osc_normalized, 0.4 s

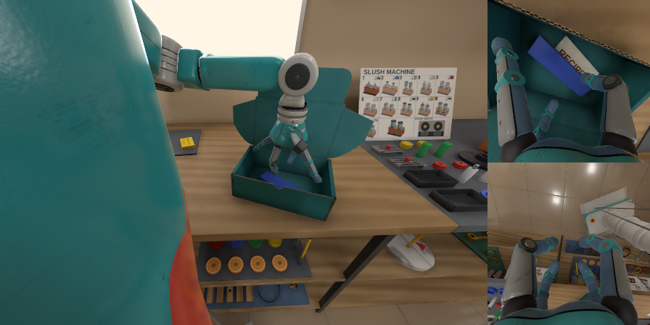R 361 -253 985, 0 0 -100, -42 91 0, 46, tips 0 -29 123, 29 0 123, 0 30 123, -30 0 123. L 384 320 882, 0 0 -100, -97 -25 0, 52, tips 0 33 123, 92 0 112, 0 -33 123, -96 0 108. Base. Head 60 35. Camera 120 76 1138, 41 70 -58, 86 -51 0

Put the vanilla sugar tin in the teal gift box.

[0.000, 0.000, 0.000, 0.000, 0.000, 0.000, 0.27, 0.000, 0.000, 0.000, 0.000, 0.000, 0.000, 0.000, 0.000, 0.000, 0.000, 0.000, 0.000, 0.001, -0.003, 0.013, 0.000, 0.000, 0.000, 0.12, 0.000, 0.022, 0.000, 0.006, 0.000, -0.007, 0.000, -0.021, 0.000, 0.000, 0.000, 0.000, 0.000, 0.000, 0.000, 0.000, 0.000]
